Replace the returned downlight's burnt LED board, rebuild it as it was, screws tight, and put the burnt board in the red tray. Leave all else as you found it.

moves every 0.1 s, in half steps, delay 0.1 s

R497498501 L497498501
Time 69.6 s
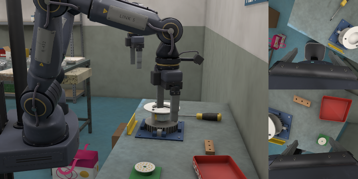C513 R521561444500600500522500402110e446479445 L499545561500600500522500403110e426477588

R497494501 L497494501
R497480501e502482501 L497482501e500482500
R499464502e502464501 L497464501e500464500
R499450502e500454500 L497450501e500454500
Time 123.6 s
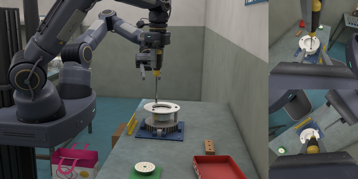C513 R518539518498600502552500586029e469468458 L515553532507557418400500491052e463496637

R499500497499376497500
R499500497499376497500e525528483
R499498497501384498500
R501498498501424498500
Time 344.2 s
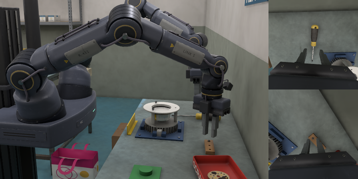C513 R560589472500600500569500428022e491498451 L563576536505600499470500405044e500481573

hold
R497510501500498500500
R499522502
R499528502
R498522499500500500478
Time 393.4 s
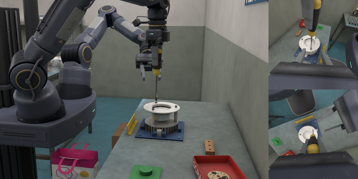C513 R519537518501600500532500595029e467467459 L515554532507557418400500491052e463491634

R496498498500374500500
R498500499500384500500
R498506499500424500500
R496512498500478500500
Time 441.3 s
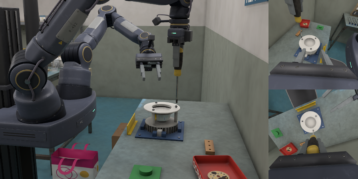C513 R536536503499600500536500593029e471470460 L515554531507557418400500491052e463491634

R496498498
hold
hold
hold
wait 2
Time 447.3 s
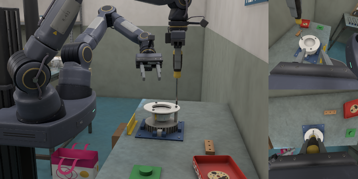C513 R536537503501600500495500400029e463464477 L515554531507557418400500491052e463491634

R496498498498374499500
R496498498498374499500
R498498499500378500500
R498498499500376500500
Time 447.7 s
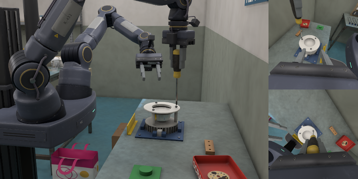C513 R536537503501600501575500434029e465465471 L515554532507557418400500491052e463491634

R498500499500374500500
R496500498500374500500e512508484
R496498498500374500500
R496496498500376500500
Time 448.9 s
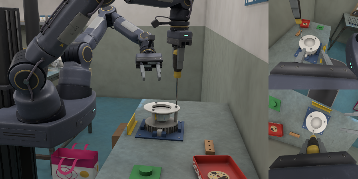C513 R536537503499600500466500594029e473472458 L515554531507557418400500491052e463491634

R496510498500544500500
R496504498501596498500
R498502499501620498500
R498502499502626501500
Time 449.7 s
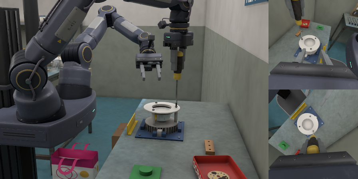C513 R536539503499600501581500559029e470469462 L515554531507557418400500491052e463491634

R498502499501626498500
R498502499501630498500
R498502499501628498500
R499502497502630501500
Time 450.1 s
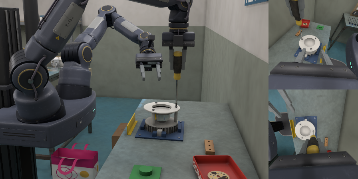C513 R536539503501600501597500475029e467466467 L515554531507557418400500491052e463491634

R499502497502630501500
R498502499500628500500
R498502499500626500500
R498502499501626498500e487496538
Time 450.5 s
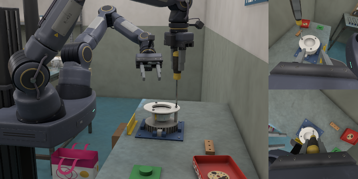C513 R536539503501600500539500408029e465465472 L515554531507557418400500491052e463491634

R497502497501626498500
R496502498501626498500
R499502497500628500500
R498502499500626500500
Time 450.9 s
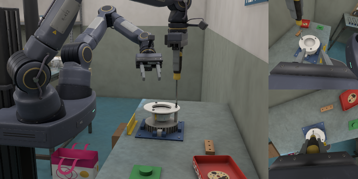C513 R536539503501600500454500411029e462464479 L515554532507557418400500491052e463491634

R498502499500630500500
R496502498501628498500
R497502497500630500500
R496502498500626500500
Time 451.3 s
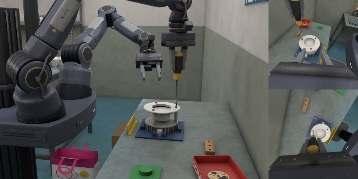C513 R536539503500600499402500481029e461465486 L515554532507557418400500491052e463491634

R498502499500628500500
R496502498500626500500
R496502498500628500500
R496502498500620500500e498514543
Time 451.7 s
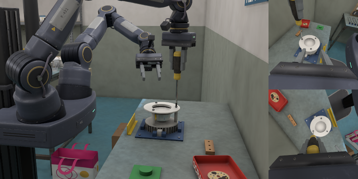C513 R536539503499600500424500566029e460466493 L515554532507557418400500491052e463491634

R498502499500578500500
hold
hold
R496502498500502500500
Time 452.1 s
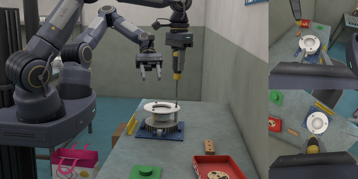C513 R536539503499600500460500592029e459468498 L515554531507557418400500491052e463491634

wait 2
R498494499
R498488499500492500500
R498488499500450500500
R498494499500406500500
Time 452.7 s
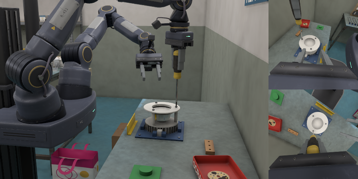C513 R536538503499600500455500590029e459468498 L515554531507557418400500491052e463491634

R499496497500382500500
R499498497500374500500
R497498497500376500500
R496498498500374500500
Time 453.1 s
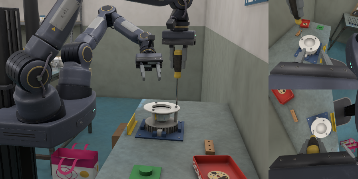C513 R536538503500600499404500527029e460466492 L515554531507557418400500491052e463491634

R498496499500374500500
R498498499500376500500
R498498499500376500500
R496498498500372500500
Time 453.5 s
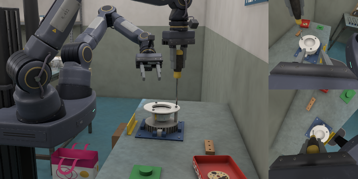C513 R536537503501600499419500442029e461464485 L515554532507557418400500491052e463491634

R496498498500376500500
R498498499500374500500
R498498499500376500500
R498498499500374500500
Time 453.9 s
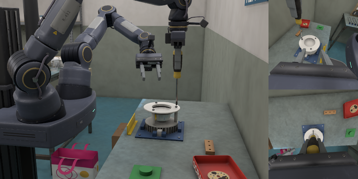C513 R536537503501600500495500400029e463464477 L515554531507557418400500491052e463491634

R496498498500376500500e509504476
R496498498500374500500
R496498500500376500500
R498498499500376500500
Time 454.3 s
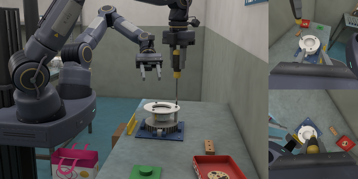C513 R536537503501600501575500434029e465465472 L515554532507557418400500491052e463491634

R498498499500376500500
R498498499500376500500
R496498498500374500500
R497498497501374498500
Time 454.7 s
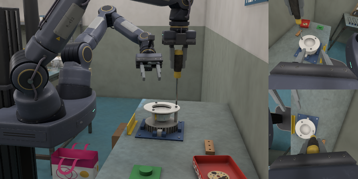C513 R536537503500600501598500518029e468467466 L515554531507557418400500491052e463491634

R497498497501376498500
R496498498498376499500
R498500499498378499500
R498500499500374500500
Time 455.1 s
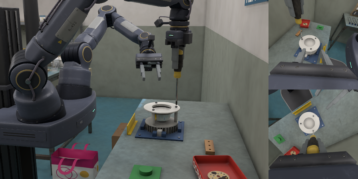C513 R536537503499600500548500588029e470469461 L515554531507557418400500491052e463491634

R497498497500374500500
R497498497500384500500
R496506498500426500500
R498512499500480500500
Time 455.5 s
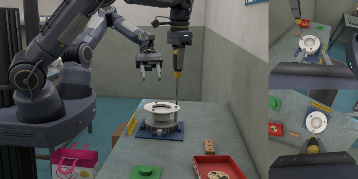C513 R536538503499600500466500594029e473472457 L515554531507557418400500491052e463491634

R497510501500544500500
R498504499501594498500
R498500499501620498500
R498500499501626498500
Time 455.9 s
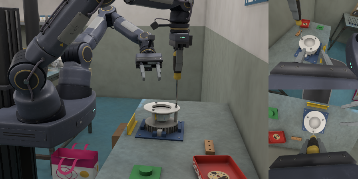C513 R536539503499600500505500600029e473472458 L515554531507557418400500491052e463491634

R498500499501626498500
R498500499501626498500e483484527
R498500499501622498500
R500500500500626500500
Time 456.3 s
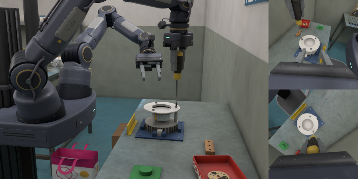C513 R536539503499600501581500559029e470469462 L515554531507557418400500491052e463491634

R498500499500626500500
R499500497500626500500
R499500497501624498500
R499500497500624500500
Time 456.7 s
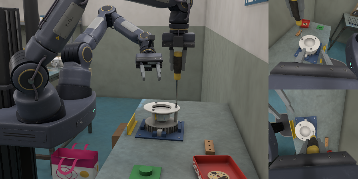C513 R536539503500600501596500473029e467467468 L515554532507557418400500491052e463491634

R498500499500624500500
R496500498500626500500
R496500498500626500500
R496500498500626500500
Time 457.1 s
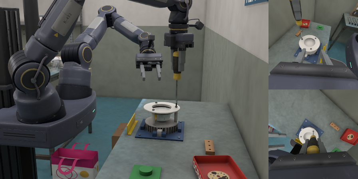C513 R536539503501600500539500408029e464465473 L515554531507557418400500491052e463491634

R496500498500624500500
R496500498500624500500
R496500498502624501500
R496500498502628501500e492502541
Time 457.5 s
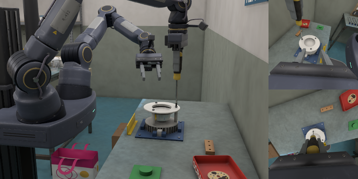C513 R536539503501600499452500412029e462464480 L515554531507557418400500491052e463491634

R496500498502624501500
R496500498500624500500
R498500499500624500500
R498500499500626500500
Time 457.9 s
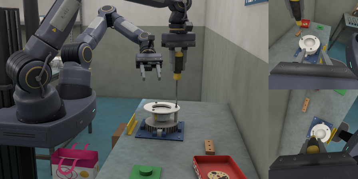C513 R536539503500600499402500482029e461465487 L515554532507557418400500491052e463491634

R498500499501626498500
R496500498501628498500
R498500499501628498500
R498500499501618498500
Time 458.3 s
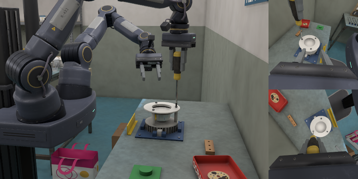C513 R536539503499600499425500567029e460467494 L515554531507557418400500491052e463491634

R498500499501574498500
hold
hold
hold
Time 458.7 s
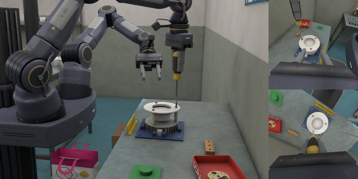C513 R536539503499600500461500592029e459468499 L515554531507557418400500491052e463491634

R499492497500500500500
R498486499500492500500
R498488499500450500500
R496494498500404500500
R499496497500380500500
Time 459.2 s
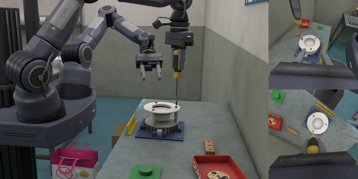C513 R536538503499600499449500586029e459467497 L515554532507557418400500491052e463491634

R499496497500378500500
R499498497500378500500
R496498498500376500500e504494473
R496498498500376500500
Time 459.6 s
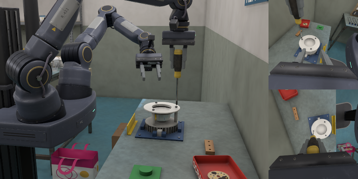C513 R537538503500600498401500516029e460465490 L515554531507557418400500491052e463491634

R498498499500376500500
R499498497500374500500
R499498497500376500500
R498498499500374500500
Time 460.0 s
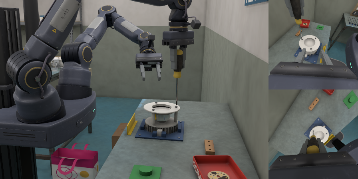C513 R537538503501600499426500433029e461464484 L515554531507557418400500491052e463491634

R497498501500376500500
R496498500500376500500
R496498498500374500500
R498498499500376500500
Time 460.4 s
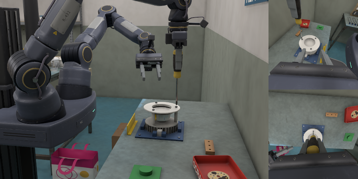C513 R537538503502600500507500400029e463464476 L515554532507557418400500491052e463491634

R498498499500374500500
R496498498500376500500
R497498497500376500500
R496498498501374498500
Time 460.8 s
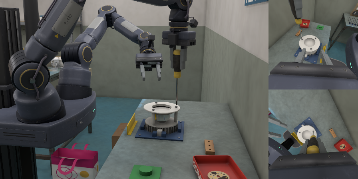C513 R536538503501600501582500443029e466466470 L515554531507557418400500491052e463491634

R498498499501374498500e511508481
R496498498498374499500
R496498498498374499500
R496498498500376500500
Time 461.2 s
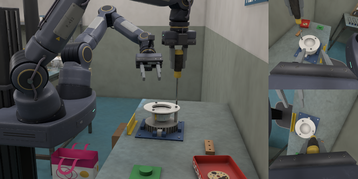C513 R536538503500600502596500529029e468467465 L515554531507557418400500491052e463491634

R499498497500376500500
R498500499500374500500
R496500498500376500500
R496498498500374500500
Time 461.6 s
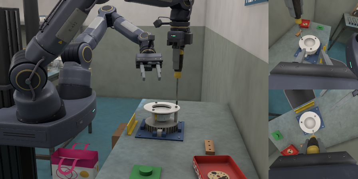C513 R536538503499600500538500592029e471470461 L515554531507557418400500491052e463491634

R496498498500382500500
R498506499500424500500
R497512497500476500500
R496510498500544500500
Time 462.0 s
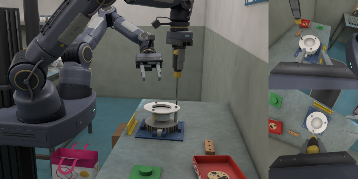C513 R536538503498600499463500593029e473473458 L515554531507557418400500491052e463491634

R498502499501596498500
R498500499501622498500
R498500499501624498500
R498500499501626498500
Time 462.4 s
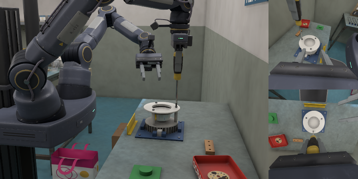C513 R536540503498600500516500599029e472471460 L515554531507557418400500491052e463491634

R500500500501626498500
R500500500501624498500
R500500500501624498500
R498500499501624498500
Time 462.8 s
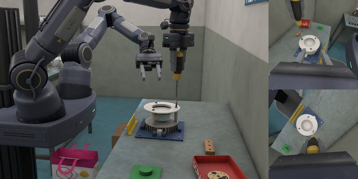C513 R536540503499600501587500549029e469468464 L515554531507557418400500491052e463491634

R498500499501624498500
R499500497501624498500
R499500497501624498500e485490533
R499500497501626498500
